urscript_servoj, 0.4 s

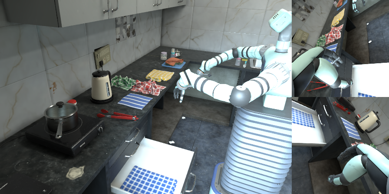R joints 60 59 -72 97 73 -44 34, 524 -179 901, 0 0 -100, 80 60 0, 44, tips 13 11 104, 17 67 105, 3 67 105. L joints 49 74 -43 96 115 -66 -6, 511 301 1017, 0 0 -100, -65 76 0, 43, tips 13 -11 105, 18 -67 105, 3 -67 105. Torso joints 308. Base. Camera 232 1423 1597, 36 -82 -45, -91 -41 2
servoj([1.0444, 1.0253, -1.2591, 1.6919, 1.2762, -0.7765, 0.5956]) # right
rq_move(117) # right
set_thumb([0.013, 0.011, 0.104]) # right
set_index([0.017, 0.067, 0.105]) # right
set_middle([0.003, 0.067, 0.105]) # right
servoj([0.8489, 1.2979, -0.7475, 1.6777, 2.0047, -1.1477, -0.1001]) # left
rq_move(118) # left
set_thumb([0.013, -0.011, 0.105]) # left
set_index([0.018, -0.067, 0.105]) # left
set_middle([0.003, -0.067, 0.105]) # left
set_torso([0.308])
set_base([0.000, 0.000, 0.0000])

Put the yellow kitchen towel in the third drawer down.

servoj([1.0459, 1.0238, -1.2591, 1.6945, 1.2729, -0.7812, 0.6022]) # right
set_index([0.018, 0.067, 0.105]) # right
set_middle([0.003, 0.068, 0.105]) # right
servoj([0.8457, 1.3003, -0.7451, 1.6763, 2.0088, -1.1466, -0.1058]) # left
rq_move(117) # left
set_thumb([0.013, -0.012, 0.105]) # left
set_base([0.023, -0.094, -0.0043])
